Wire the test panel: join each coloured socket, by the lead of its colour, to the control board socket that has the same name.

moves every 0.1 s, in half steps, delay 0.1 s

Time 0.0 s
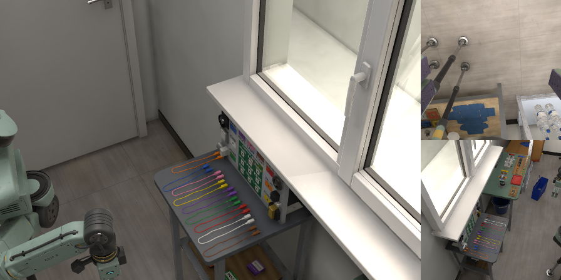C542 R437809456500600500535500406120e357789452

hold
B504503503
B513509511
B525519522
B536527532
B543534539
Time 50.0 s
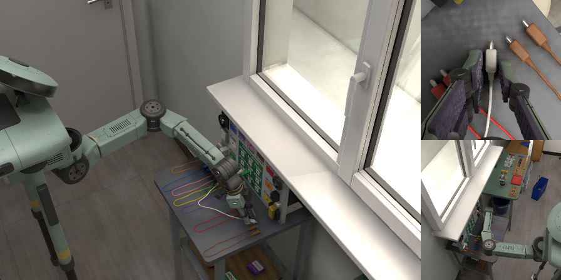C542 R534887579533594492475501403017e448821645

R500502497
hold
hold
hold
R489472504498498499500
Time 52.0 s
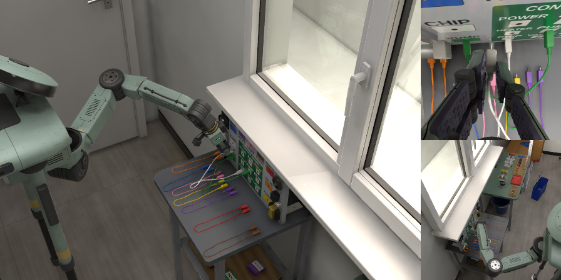C542 R513857639538591518544500410011e409803668

R490512525500498500500e485504506
R496504507
hold
hold
R506500502
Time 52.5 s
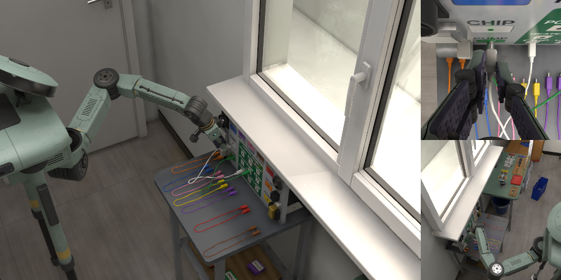C542 R510859646537591520547500412011e405803670

R511500506
R513502506
R512500505
R507500504
R506500505
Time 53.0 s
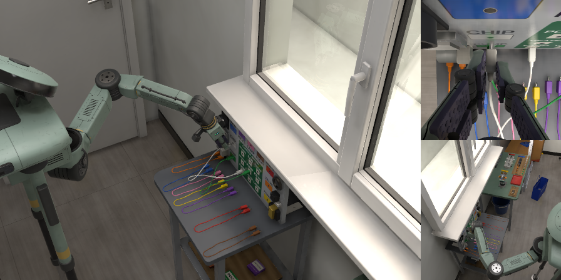C542 R513859647537591520547500412011e406804670

R505500504
R506500502501500498500
R504498501506500489500
R503494500510500482500
R501492498512500476500
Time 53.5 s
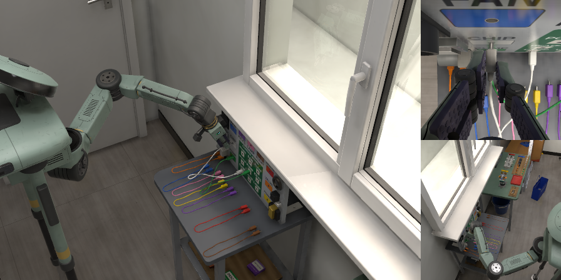C542 R514860648539590521547500412011e406804670

R501492498513500475500
R500494500513500475500e472502508
R501494498512502476500
R504498501
R509500502504500493500
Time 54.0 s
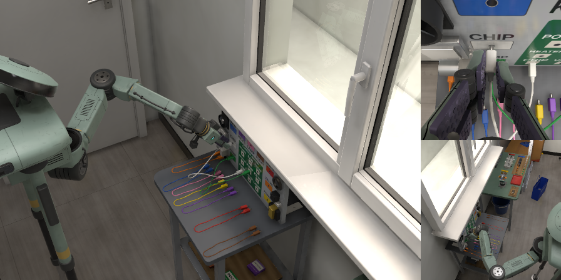C542 R513859648555578530548501412011e400806672

R513500506501500496500
R518502507
R519502508
R521502509
hold
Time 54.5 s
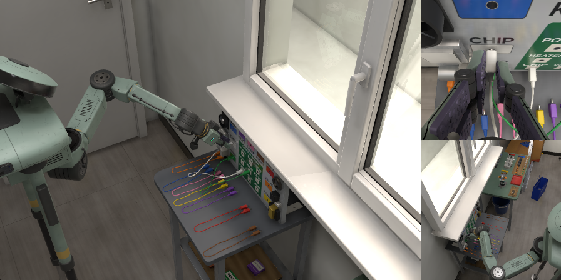C542 R514860648557576531548500412011e400807672

hold
R512502505
R507502504e498494499
R503502500e498496499
R501500498
R501500498
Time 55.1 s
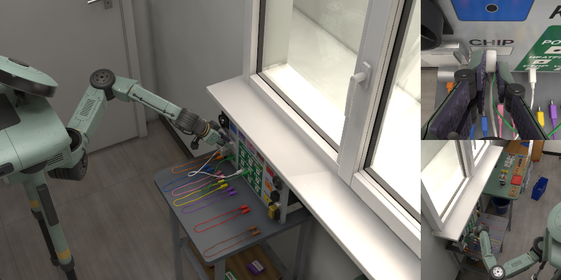C542 R515860648557576532548500412011e400806672

hold
R501500498
hold
R501500498500502500513
hold
hold
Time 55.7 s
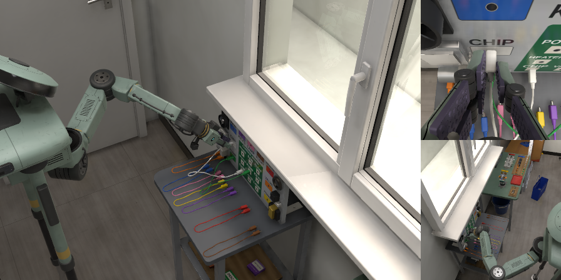C542 R515860648558575531547500412012e400806672

hold
hold
hold
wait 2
R488474490499500502495
R479450475497498503500
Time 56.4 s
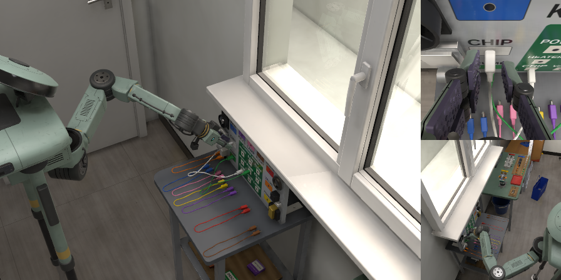C542 R515860648558575531547500412024e400806672

R485458443496498507500e523464485
R500488415494498513500e555472478
R513514399493498515500e581482468
R518524396492496516500e589494465
R520530394492496516500e594502458
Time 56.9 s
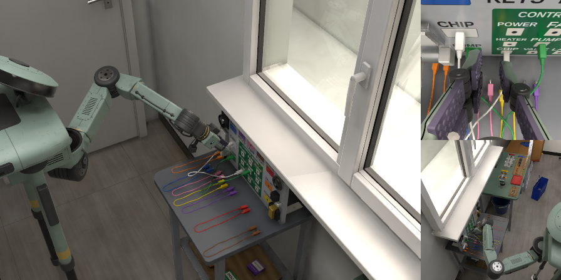C542 R513854632551581529548500413019e408800668

R520532397490496515500e589506455
R520530397491496514500
R521528396491496514500
R521530396490498515500
R522530398490498515500e577520439
